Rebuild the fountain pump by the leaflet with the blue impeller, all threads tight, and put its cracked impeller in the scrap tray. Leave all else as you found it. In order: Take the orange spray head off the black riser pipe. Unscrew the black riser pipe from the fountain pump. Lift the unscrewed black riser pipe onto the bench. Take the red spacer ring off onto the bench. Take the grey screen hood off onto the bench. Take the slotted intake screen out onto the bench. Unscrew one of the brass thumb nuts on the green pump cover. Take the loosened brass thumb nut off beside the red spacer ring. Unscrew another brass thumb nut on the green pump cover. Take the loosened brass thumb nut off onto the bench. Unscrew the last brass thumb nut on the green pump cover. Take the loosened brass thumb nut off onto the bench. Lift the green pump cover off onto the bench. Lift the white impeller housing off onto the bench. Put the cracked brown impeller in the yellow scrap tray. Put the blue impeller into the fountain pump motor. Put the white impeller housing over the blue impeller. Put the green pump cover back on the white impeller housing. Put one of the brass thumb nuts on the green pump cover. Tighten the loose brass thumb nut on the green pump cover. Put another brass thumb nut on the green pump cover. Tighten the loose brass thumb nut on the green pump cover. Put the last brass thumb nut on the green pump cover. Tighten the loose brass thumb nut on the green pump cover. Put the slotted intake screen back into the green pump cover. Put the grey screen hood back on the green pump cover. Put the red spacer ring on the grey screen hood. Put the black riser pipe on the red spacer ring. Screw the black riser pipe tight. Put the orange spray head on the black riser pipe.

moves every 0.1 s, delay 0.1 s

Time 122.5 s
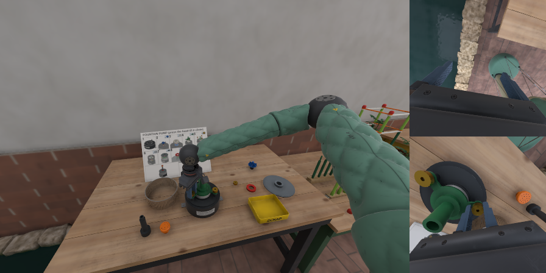C526 R487638375500600500448500414025e606539373 L344581280500600500598500522110e320575166

R501496499500500500511
hold
hold
hold
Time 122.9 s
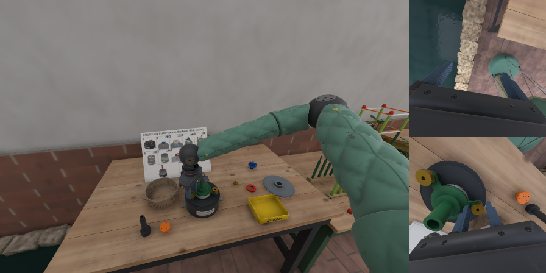C526 R487638375500600500449500414036e606539373 L344581280500600500598500522110e320576167

R501500500500504500500
R501499500500523500500
R502499499500543500500e495498501
R502499499500551500500
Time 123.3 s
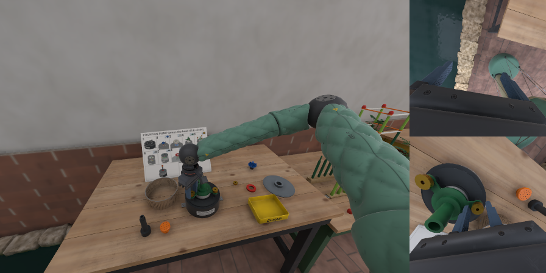C526 R487638375500600500442500418036e606539373 L344581280500600500598500522110e320575167

R501499499500554500500
R501499499500553500500e495499502
R501499499500552500500
R501499500501554500500
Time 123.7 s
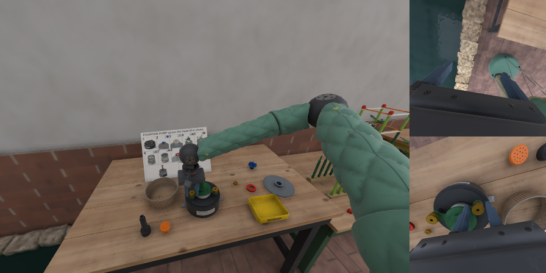C526 R487638375501600499400500492036e605538373 L344581280500600500598500522110e320575167

R501499500501554500500e496498501
R501498499500553500500
R500498499500554500500e495499502
R501499499500554500500
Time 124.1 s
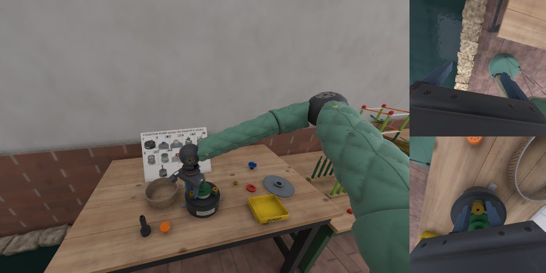C526 R487638375500600500426501567036e605536373 L344581280500600500598500522110e320575167

R501499499500553501500e495499501
R501499499500553500500
R501498499500553500500e494497501
R501499499501554500500
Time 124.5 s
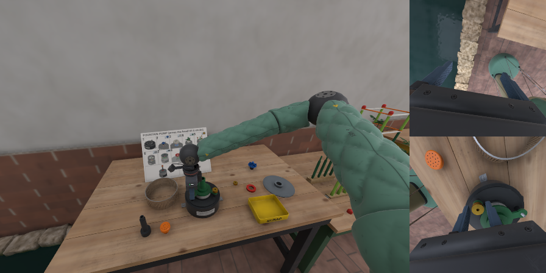C526 R487638375500600499488501599036e605536373 L344582280500600500598500522110e320575167

R501499499501553500500e496497501
R501499499500554500500
R501499500500554500500e494500502
R501499500500554500500e494498502
